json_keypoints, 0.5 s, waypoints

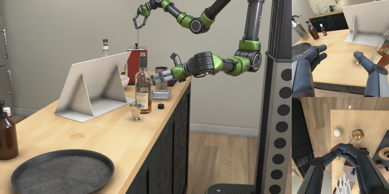R 712 -541 1254, 42 1 -91, -91 -2 -42, 0, tips 0 -4 144, 12 3 146, -12 3 146. L 525 449 1127, 94 0 -33, -9 -96 -26, 68, tips 0 43 145, 12 -42 147, -12 -42 146. Base. Camera 413 1875 1491, 10 -95 -29, -100 -10 -1
{"right": {"points": [661.3, -542.4, 1362.2, 721.3, -541.2, 1257.8, 703.2, -541.6, 1249.3], "thumb": [0.0, -3.8, 143.9], "index": [11.5, 3.5, 145.7], "middle": [-11.5, 2.9, 145.9]}, "left": {"points": [411.4, 448.8, 1167.5, 520.7, 406.9, 1116.2, 528.4, 491.3, 1138.7], "thumb": [0.0, 43.0, 145.3], "index": [11.5, -41.9, 146.5], "middle": [-11.5, -41.7, 146.5]}, "base": [0.0, 0.0, 0.000]}

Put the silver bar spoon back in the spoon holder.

{"right": {"points": [661.1, -542.7, 1361.4, 721.0, -541.4, 1256.9, 702.8, -541.7, 1248.4], "thumb": [0.0, 1.2, 141.7], "index": [11.5, -0.7, 143.6], "middle": [-11.5, -2.3, 143.5]}, "left": {"points": [412.3, 448.9, 1167.1, 521.6, 406.9, 1115.8, 529.3, 491.5, 1138.2], "thumb": [0.0, 43.2, 145.3], "index": [11.5, -43.2, 146.5], "middle": [-11.5, -41.2, 146.4]}, "base": [-0.2, 0.0, 0.000]}
